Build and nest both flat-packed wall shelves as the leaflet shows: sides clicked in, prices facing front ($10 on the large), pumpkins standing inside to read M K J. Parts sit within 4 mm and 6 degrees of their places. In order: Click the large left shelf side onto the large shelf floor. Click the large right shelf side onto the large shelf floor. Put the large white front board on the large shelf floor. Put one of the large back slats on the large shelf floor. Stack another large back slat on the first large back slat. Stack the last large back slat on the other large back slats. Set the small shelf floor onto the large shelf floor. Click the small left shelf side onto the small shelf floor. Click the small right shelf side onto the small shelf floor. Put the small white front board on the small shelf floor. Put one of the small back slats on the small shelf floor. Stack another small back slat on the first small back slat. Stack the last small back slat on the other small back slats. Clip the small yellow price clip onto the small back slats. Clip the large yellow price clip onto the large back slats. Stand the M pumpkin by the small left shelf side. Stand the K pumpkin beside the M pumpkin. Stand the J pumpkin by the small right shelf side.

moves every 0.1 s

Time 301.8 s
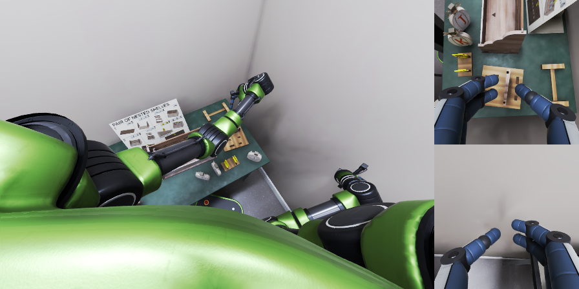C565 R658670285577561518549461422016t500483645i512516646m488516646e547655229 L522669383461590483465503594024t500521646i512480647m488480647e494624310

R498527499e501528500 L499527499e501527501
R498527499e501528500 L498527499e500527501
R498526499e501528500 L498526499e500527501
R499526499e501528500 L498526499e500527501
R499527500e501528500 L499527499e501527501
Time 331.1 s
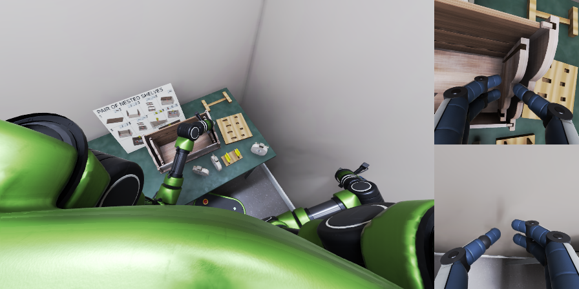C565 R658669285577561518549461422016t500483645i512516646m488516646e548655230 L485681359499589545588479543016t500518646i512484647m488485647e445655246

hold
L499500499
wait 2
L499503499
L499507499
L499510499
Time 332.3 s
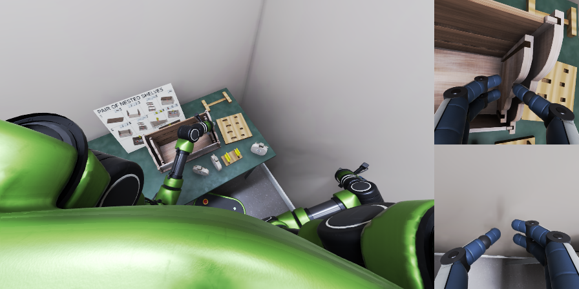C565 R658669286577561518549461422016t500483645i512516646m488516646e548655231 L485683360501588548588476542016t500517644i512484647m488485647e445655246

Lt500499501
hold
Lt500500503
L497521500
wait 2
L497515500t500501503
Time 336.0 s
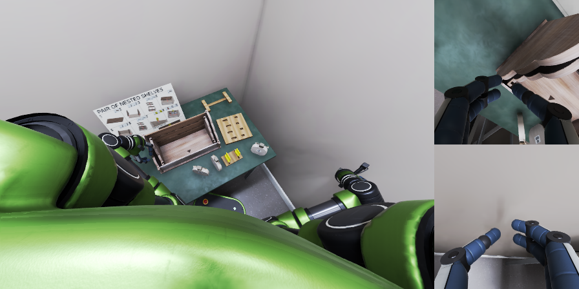C565 R658669285577561518549461422016t500483645i512516646m488516646e548655230 L409677312508599492543504590014t500516645i512485647m488484647e457655250

L443518461501480504500
L442518462501480505500
L442519462501480506500
L443518460500480506500
L446517460499481507500
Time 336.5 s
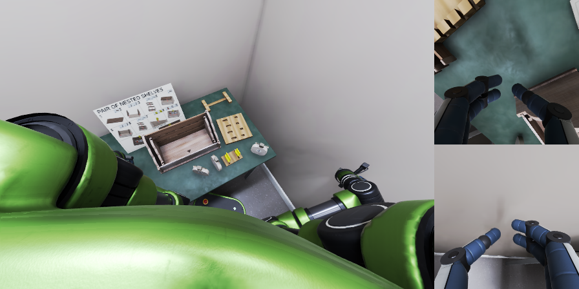C565 R658669285577561518549461422016t500483645i512516646m488516646e548655230 L387684297505600495516504599014t500516645i512485647m488484647e457655254

L454515463499484506500
L464512469499487505500
L477508479499491504500
hold
L495501495
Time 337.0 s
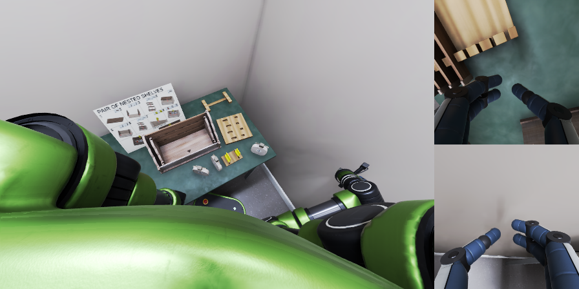C565 R658669285577561518549461422016t500483645i512516646m488516646e548655230 L373689286501600495499505600014t500516645i512485647m488484647e454655256

hold
hold
hold
B500500503
B500500514
B500500530
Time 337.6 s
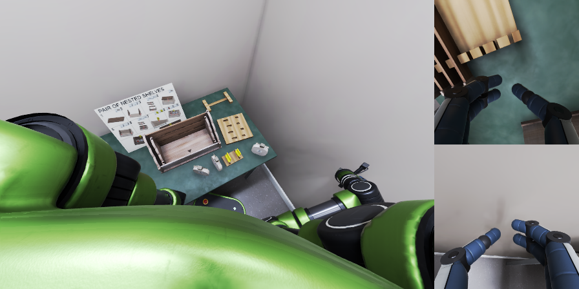C565 R658669285577561518549461422016t500483645i512516646m488516646e548655230 L372689286500600495498505600014t500516645i512485647m488484647e454655256

B500500544
B501501556
B501501565
B501500571
B500500573
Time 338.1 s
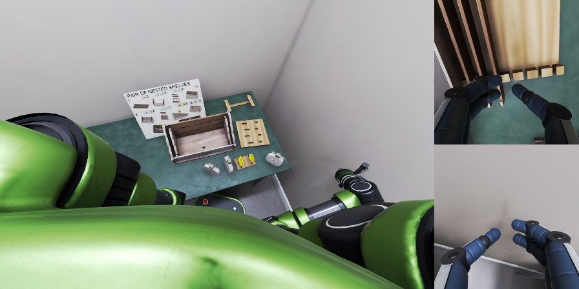C565 R658669285577561518549461422016t500483645i512516646m488516646e548655230 L373689286500600495498505600014t500516645i512485647m488484647e454655256

B500501572
B501501566
B501500556
B500500544
B500500530
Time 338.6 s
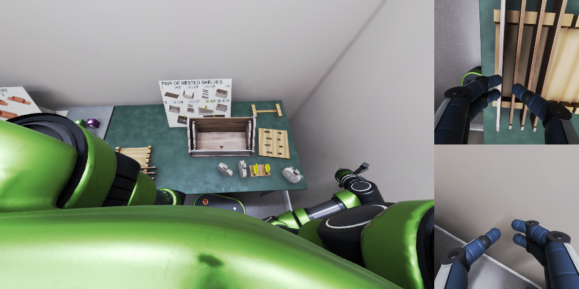C565 R658669285578561518548461422016t500483645i512516646m488516646e548655230 L373689286500600495498505600014t500516645i512485647m488484647e455655256

B500500515
hold
hold
hold
hold
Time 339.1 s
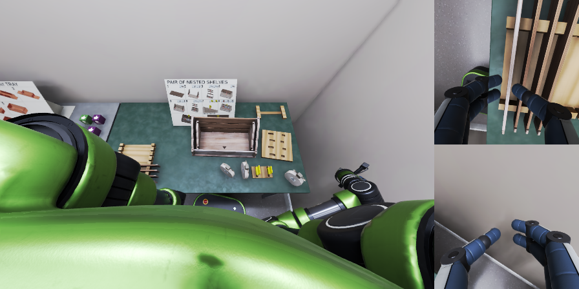C565 R658669285577561518549461422016t500483645i512516646m488516646e548655230 L372689286500600495498505600014t500516645i512485647m488484647e454655256

L501506502
L501510503500501500500
L501510503
L501506501
hold
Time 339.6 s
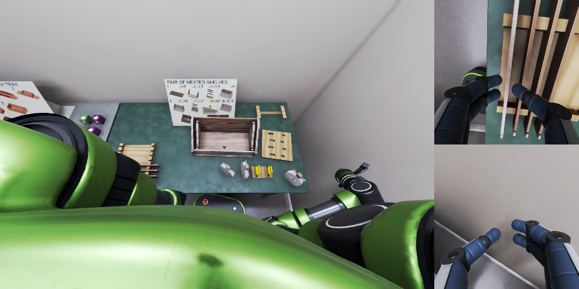C565 R658669285577561518549461422016t500483645i512516646m488516646e548655230 L373691287500600495499505600014t500516645i512485647m488484647e455655256

hold
L500500500
hold
L500505500
L500513500
L500520500
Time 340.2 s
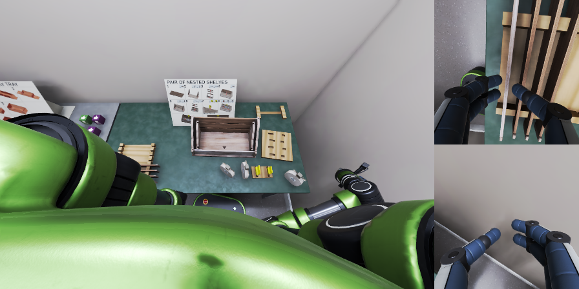C565 R658669285577561518549461422016t500483645i512516646m488516646e548655230 L373694287500600495499505600014t500516645i512485647m488484647e455655256

L500522500
L500521500
L501520500
L501516500
L501510499
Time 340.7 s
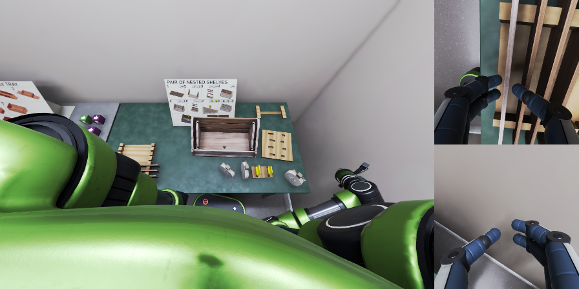C565 R658669285577561518549461422016t500483645i512516646m488516646e548655230 L373702287500600495499505600014t500516645i512485647m488484647e457655256

hold
hold
Lt500495500i500506500m500505500
hold
Lt500495500i500506500m500505500
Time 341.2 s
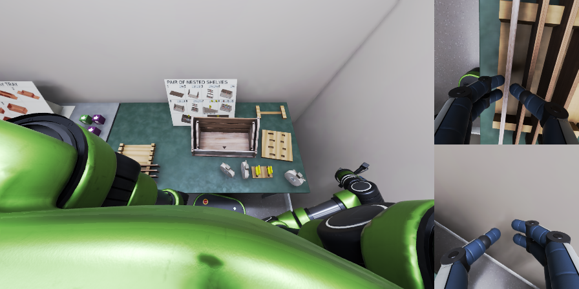C565 R658669285577561518549461422016t500483645i512516646m488516646e548655230 L373703287500600495499505600006t500512646i512489647m488488647e457655255

Lt500495500i500506500m500506500
Lt500499500i500501500m500505500
Lt500498499i500503499m500501499
Lt500490496i500508496m500506497
Lt500482491i500514493m500512494
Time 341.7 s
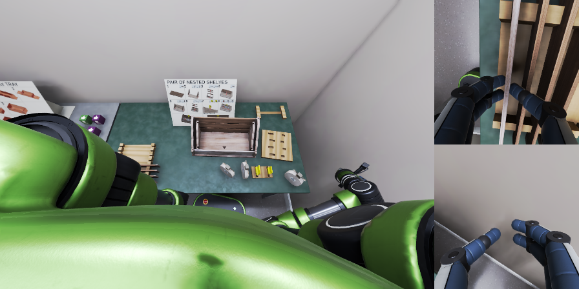C565 R658669285577561518549461422016t500483645i512516646m488516646e548655230 L373703287500600495499505600003t500511646i512491647m488491647e457655256

Lt500478488i500518491m500516492
Lt500480489
hold
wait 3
L500487500
L500474501500501500500
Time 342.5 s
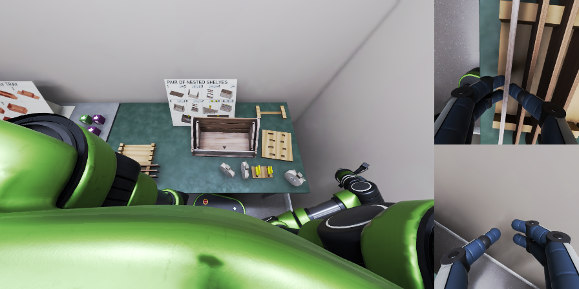C565 R658669285577561518549461422016t500483645i512516646m488516646e548655230 L373702287500600495499505600001t500509645i512491647m488491646e457655255

L502459504501504502500
L506452510501509504500
L514455522502519508500
L521463534504529513500
L527471541505537516500
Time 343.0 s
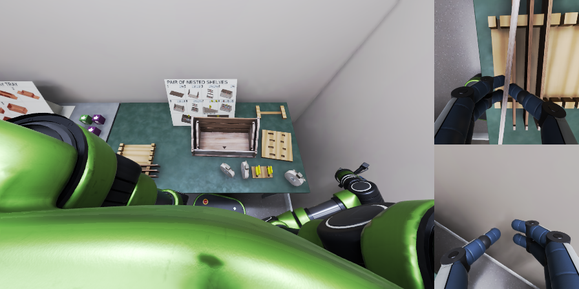C565 R658669285577561518549461422016t500483645i512516646m488516646e548655230 L376686293491600497516504599001t500509645i512491647m488491646e457655255

L529475544506540518500
L530476543507541518500
L530478541508541519500
L529479539508541519500
L528481537509541519500
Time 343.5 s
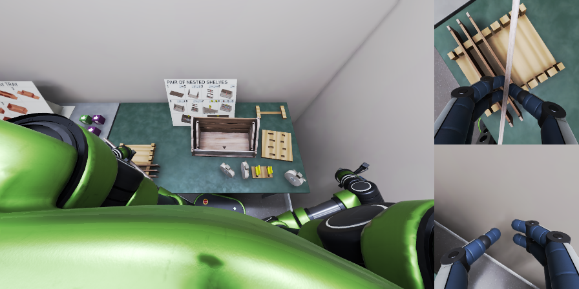C565 R658669285577561518549461422016t500483645i512516646m488516646e548655230 L387676311469593517565508575001t500509645i512491647m488491646e463654249

L527483536509540519500
L526485534509540519500
L525486533510539519500
L525488532510539519500
L524490530510539519500
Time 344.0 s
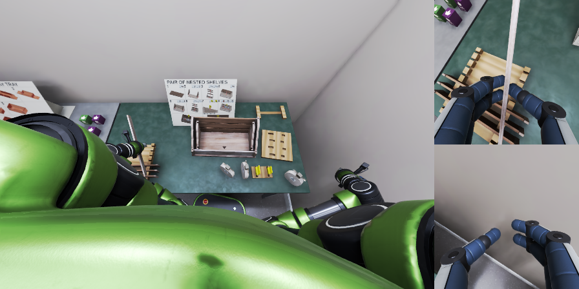C565 R658669285577561518549461422016t500483645i512516646m488516646e548655230 L398670326463580548592523532001t500509645i512491647m488491646e465653244

L524492529510539520500
L524493527511539520500
L524494526511539520500
L525495524511538520500
L526496522511538521500
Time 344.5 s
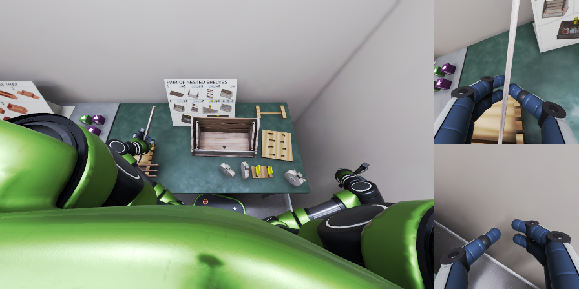C565 R658669285577561518549461422016t500483645i512516646m488516646e548655230 L408666338477562575587548488001t500509645i512491647m488491646e464653243

L528496520511538521500
L530497518511538521500
L531497515511538521500
L533498513511538521500
L534498511511538522500
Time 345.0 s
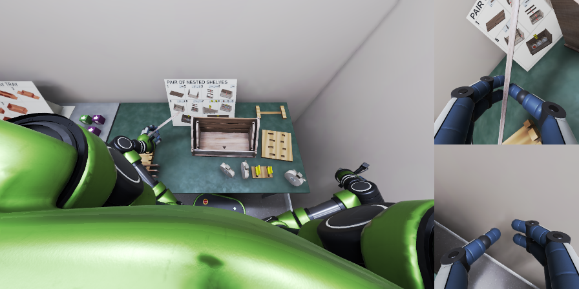C565 R658669285577561518549461422016t500483645i512516646m488516646e548655230 L420665346505546589554574459001t500509645i512491647m488491646e462653242

L536498508510538522500
L537498506510538523500
L538498504510538523500
L539498502510538523500
L539498500509538523500
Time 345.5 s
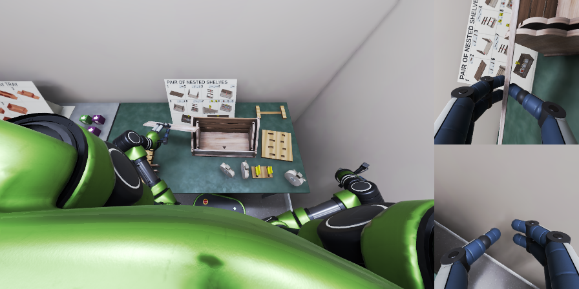C565 R658669285577561518549461422016t500483645i512516646m488516646e548655230 L436664349537541583503589455001t500509645i512491647m488491646e459654241

L540498498509538524500
L540498497509538524500
L541498495509538524500
L541498494510537524500
L541498493510537524500
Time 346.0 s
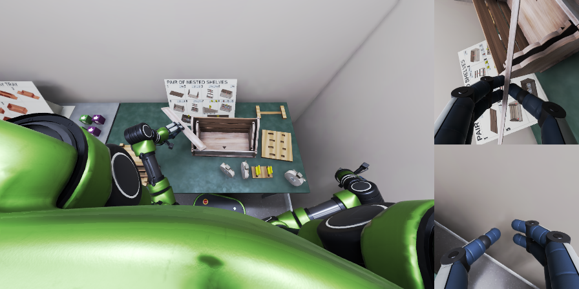C565 R658669285577561518549461422016t500483645i512516646m488516646e548655230 L453664347562549562454586478001t500509645i512491647m488491646e454654242

L540499493510537524500
L540500493509537524500t500482491i500519491
L540500493509538524500
L540501493509538523500
L540502492509538523500
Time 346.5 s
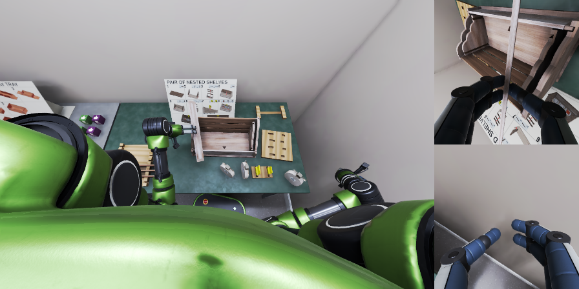C565 R658669285577561518549461422016t500483645i512516646m488516646e548655230 L470664344568565534427565520001t500509645i512491647m488491646e449655244

L539504492509538523500
L539506493508538523500
L539507493507538522500
L539508494507537522500
L539509494506537522500
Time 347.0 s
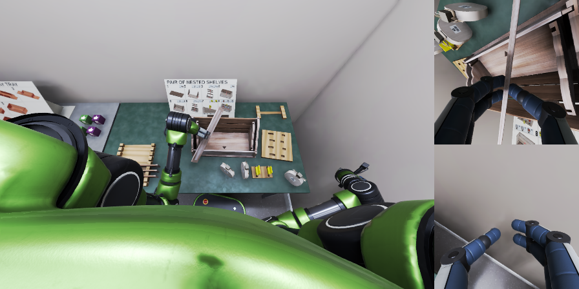C565 R658669285577561518549461422016t500483645i512516646m488516646e548655230 L486668341555583509433537564001t500509645i512491647m488491646e447655251

L539510494506537523500
L538510493506537523500
L538510493505537523500
L539509493505537523500
L539509493505536523500
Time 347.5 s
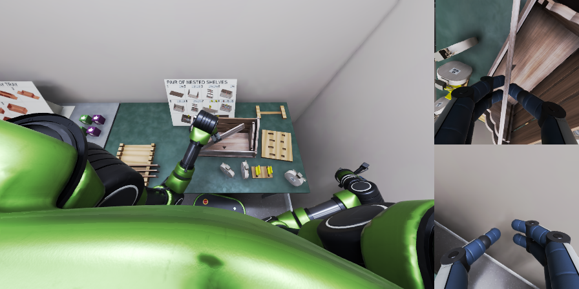C565 R658669285577561518549461422016t500483645i512516646m488516646e548655230 L501672338525597494467514593001t500509645i512491647m488491646e451655261

L535515493504533521500
L529522494504528518500
L519530496502519511500
L509532497
L502525498
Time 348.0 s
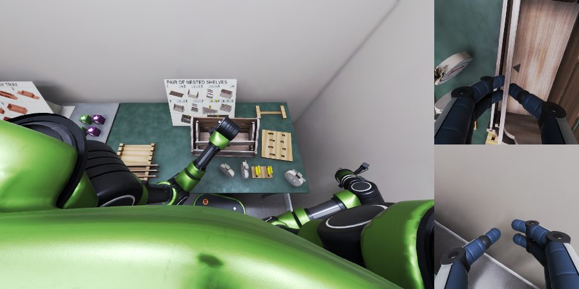C565 R658669285577561518549461422016t500483645i512516646m488516646e547655230 L511682337500600494499506600001t500509645i512491647m488491646e455655264

L499514499501501500500
L499505499
hold
hold
hold
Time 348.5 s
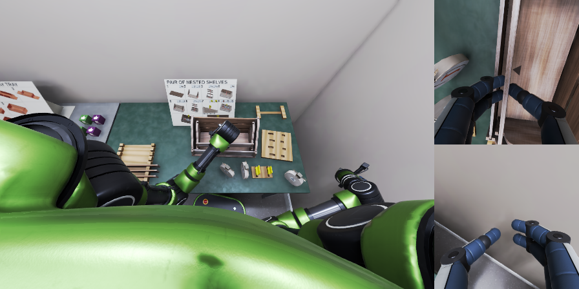C565 R658669285577561518549461422016t500483645i512516646m488516646e547655230 L511685337500600494500506600001t500509645i512491647m488491646e454655263

L500500498497499500500
L501500497495498501500
L501501498495499501500
L500502498497501501500
hold
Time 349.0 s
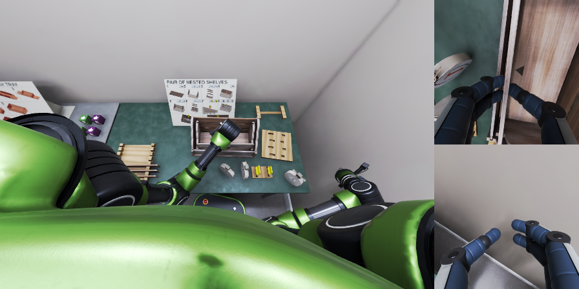C565 R658669285577561518549461422016t500483645i512516646m488516646e547655230 L512686336499599490500510599001t500509645i512491647m488491646e456655264

hold
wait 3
L499499500500499499500i500519490m500517492
L499498500
L498499500
L498500499500501500500
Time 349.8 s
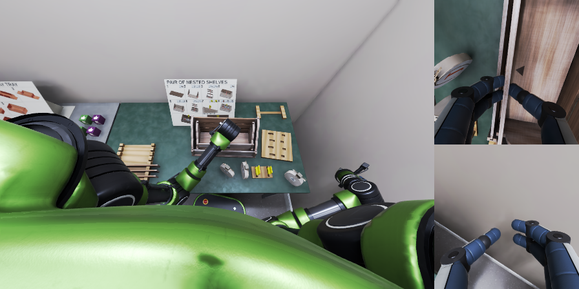C565 R658669285577561518549461422016t500483645i512516646m488516646e548655230 L511686336499599489500511599001t500509645i512492647m488491646e455655264

hold
L499500499
L500500499500501500500
hold
hold
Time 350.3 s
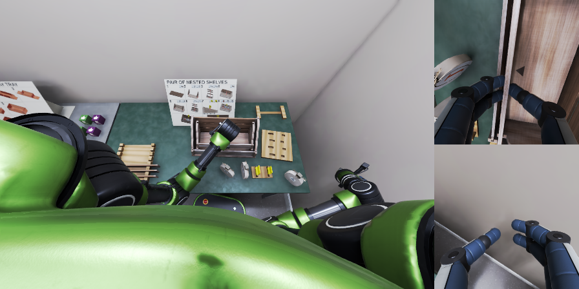C565 R658669285577561518549461422016t500483645i512516646m488516646e548655230 L511686336499599489501511599001t500509645i512492647m488491646e455655264

L499499500
L499501500
L499504500
L499507499
L499508499
L499507499
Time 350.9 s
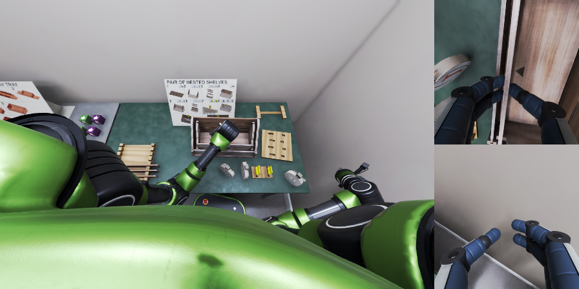C565 R658669285577561518549461422016t500483645i512516646m488516646e548655230 L511688336499599489501511599001t500509645i512492647m488491646e455655264

hold
L499502499
hold
hold
hold
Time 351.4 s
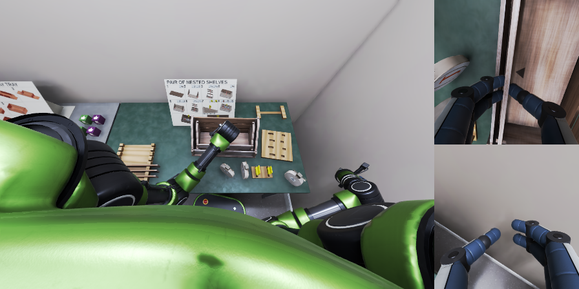C565 R658669285577561518549461422016t500483645i512516646m488516646e548655230 L511689336499599489501511599001t500509645i512492647m488491646e455655264

L499507499t500484492i500518491m500516492
L499514499t500486494i500516493m500514494
L498517499499500500500t500488495i500514493m500512494
L496514499497501500500t500489496i500514494m500511495
L495511500495501500500t500489496i500513494
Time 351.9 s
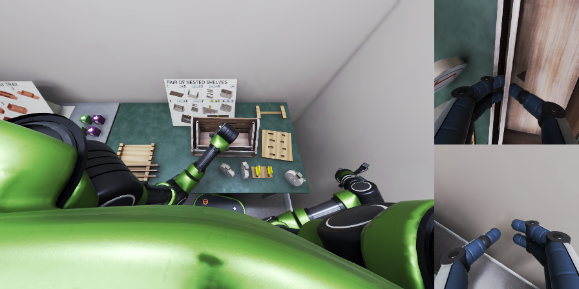C565 R658669285577561518549461422016t500483645i512516646m488516646e548655230 L511694336499599487501513599002t500510645i512492647m488491646e454655263

L495509500494501500500t500490496m500510496
L496509500490501500500i500512495
L497508501487500500500t500490496m500509496
L498507501485500500500i500511495
L499507501485500500500t500491496
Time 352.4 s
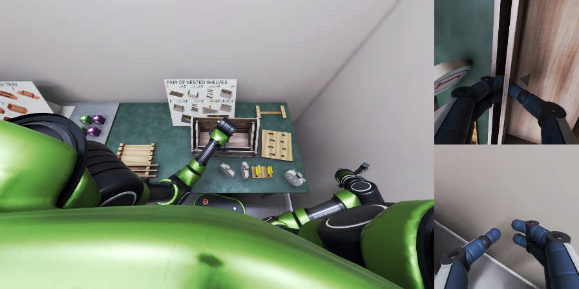C565 R658669285577561518549461422016t500483645i512516646m488516646e548655230 L510697336499596473502527596002t500510645i512491647m488491646e457655268

L499506500
L499505499494500500500t500492497
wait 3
L499503498t500494498i500509496m500507497
Lt500498499i500503499m500503499
Lt500501500i500499500m500499500
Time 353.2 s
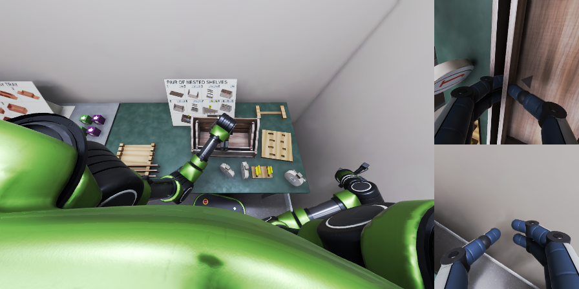C565 R658669285577561518549461422016t500483645i512516646m488516646e547655230 L510698337499594466502534594002t500510645i512491647m488490647e459654271

L499502498t500502500i500498500m500498500
L499497498t500503500i500496500m500496500
L499489499t500503500
L499479500i500496500m500496500
L499473502i500496500m500497500
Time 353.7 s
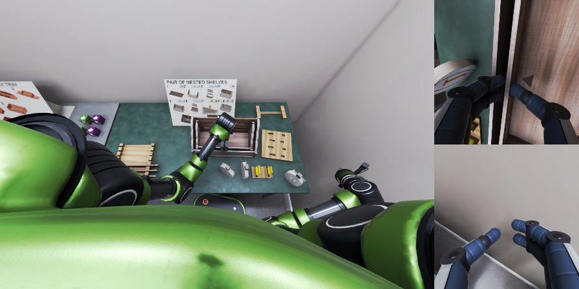C565 R658669285577561518549461422016t500483645i512516646m488516646e547655229 L510695337499594465502535594010t500514645i512487647m488487646e459654271

L499479502
hold
hold
L499498500t500501500
hold
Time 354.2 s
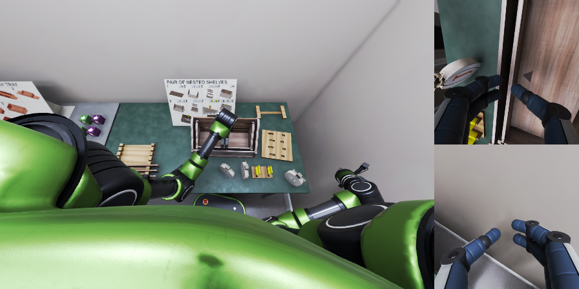C565 R658669285577561518549461422016t500483645i512516646m488516646e547655230 L510690337499594466502535594013t500515645i512485647m488485646e460653273

hold
hold
hold
L499499500
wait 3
L490497499500494499500
L480495499499487497500
L466491499498478494500
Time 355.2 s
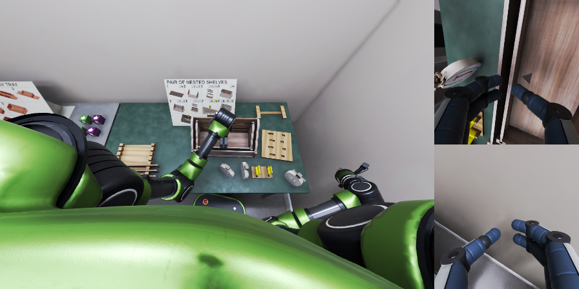C565 R658669285577561518549461422016t500483645i512516646m488516646e547655230 L508689338501594465497535594013t500516645i512485647m488485646e459654272

L456489498497469491500
L447486497497461489500
L443484495496455487500
L444483494495452486500
L448484493495450486500
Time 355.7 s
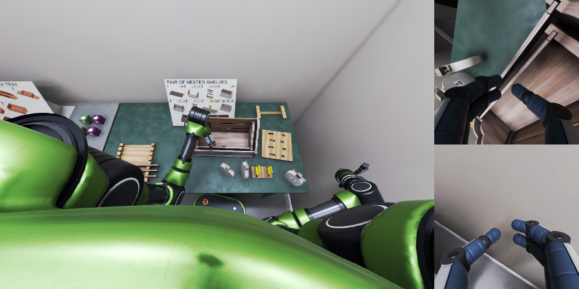C565 R658669285577561518549461422016t500483645i512516646m488516646e548655230 L489684337534589470457543579013t500516645i512485647m488485646e451655263

L454486494494450486500
L459488496494449486500
L463490498493449486500
L466492500493449486500
L468495503492450486500
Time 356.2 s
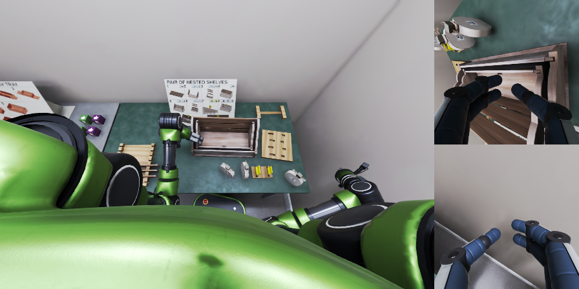C565 R658669285577561518549461422016t500483645i512516646m488516646e548655230 L473679337563578499426560531013t500516645i512485647m488485646e448655251

L468497505492450485500
L468500507491449485500
L467502508491449485500
L466504508490449485500
L465505508490449484500
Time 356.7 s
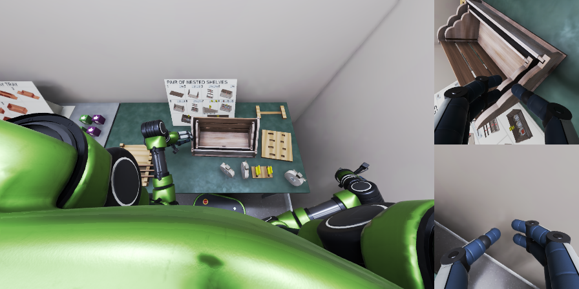C565 R658669285577561518549461422016t500483645i512516646m488516646e548655230 L460679341565566538440575473013t500516645i512485647m488485646e451655244

L463508507490449484500
L462509507489448483500
L460511505489448483500
L459511504489448482500
L458511501489449482500
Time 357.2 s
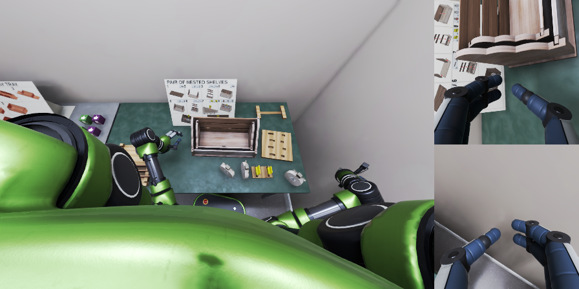C565 R658669285577561518549461422016t500483645i512516646m488516646e548655230 L444682344541561568494576436013t500516645i512485647m488485646e456654240

L458511499489449481500
L457511496489448480500
L456510494490448479500
L455508492490448478500
L455505489491448478500
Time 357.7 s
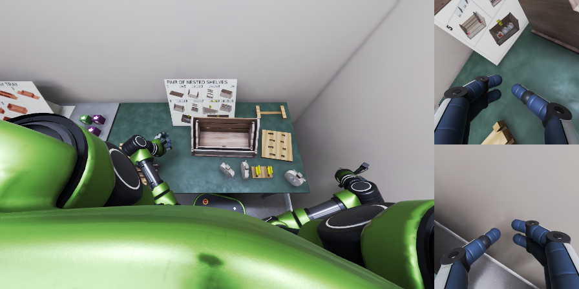C565 R658669285577561518549461422016t500483645i512516646m488516646e548655230 L426686344505565576559559445013t500516645i512485647m488485646e460653240

L454503487491448478500
L452501483492447478500
L450500480492447478500
L450499475493447478500
L450499471492448479500
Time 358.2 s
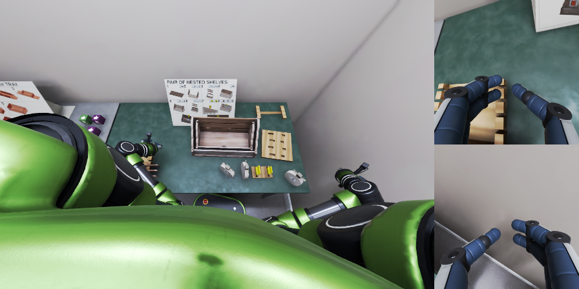C565 R658669285577561518549461422016t500483645i512516646m488516646e548655230 L406687337476577560595530499013t500516645i512485647m488485646e462653243

L450500466492448479500
L451501462491448479500
L454502458490448479500
L458504454489449479500
L462505452489449479500
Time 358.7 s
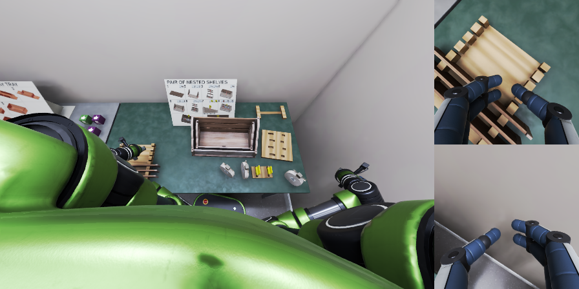C565 R658669285577561518549461422016t500483645i512516646m488516646e548655230 L387688321469591528578507563013t500516645i512485647m488485646e461654249

L466505451490449479500
L470504451490450478500
L475504453491453480500
L481503458493458481500
L486502466494465485500
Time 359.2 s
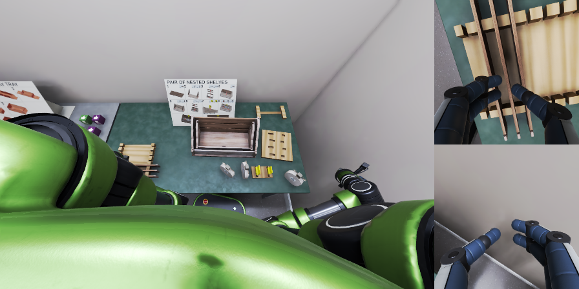C565 R658669285577561518549461422016t500483645i512516646m488516646e548655230 L375691301489599500523502597013t500516645i512485647m488485646e456655255

L490501474496474489500
L494500484497484493500
hold
L499500497499497499500
hold
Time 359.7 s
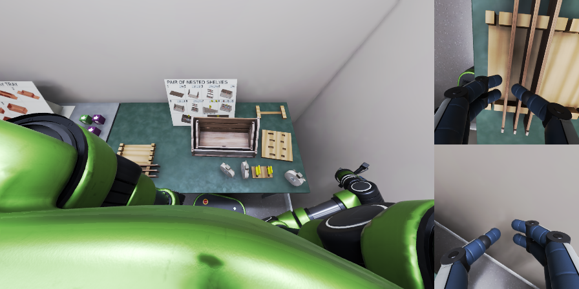C565 R658669285577561518549461422016t500483645i512516646m488516646e548655230 L373691295501600495499505600013t500516645i512485647m488485646e453655256

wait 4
L501500499
hold
hold
hold
R500499499 L500499499
R500495499e500495500 L500495499e500495500
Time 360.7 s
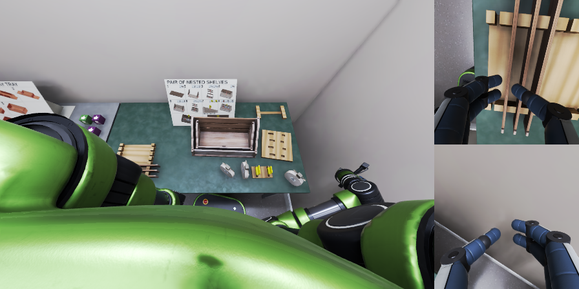C565 R658669285577561518549461422016t500483645i512516646m488516646e548655230 L373691295500600495499505600013t500516645i512485647m488485646e453655256

R500487499e500488500 L500487499e500488500
R500478499e501480500 L500478499e500480500
R500470499e502475501 L500470499e499475500
R500467499e502473501 L500467499e498473500
R500468499e501472501 L500468499e499472500
